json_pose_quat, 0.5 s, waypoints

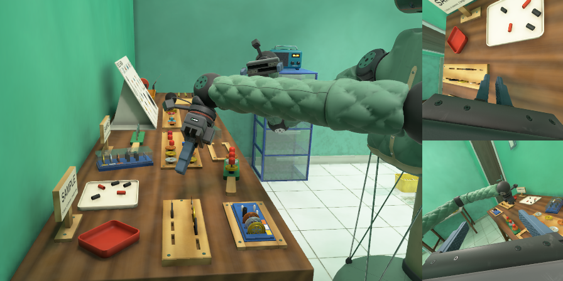R 596 -92 260, 38 92 -7, 90 -39 -19, 110. L 890 297 72, 40 42 -82, -20 -83 -53, 15. Base. Camera 962 1151 383, -16 -95 -27, -99 16 2
{"right": {"position": [0.596, -0.092, 0.260], "rotation": [0.433, -0.645, -0.345, -0.526], "gripper": 0.110}, "left": {"position": [0.890, 0.297, 0.072], "rotation": [0.252, -0.941, 0.152, -0.169], "gripper": 0.015}, "base": [0.000, 0.000, 0.000]}

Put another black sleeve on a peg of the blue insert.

{"right": {"position": [0.596, -0.093, 0.260], "rotation": [0.432, -0.645, -0.346, -0.526]}, "left": {"position": [0.941, 0.244, 0.071], "rotation": [0.228, -0.915, -0.112, -0.314]}}
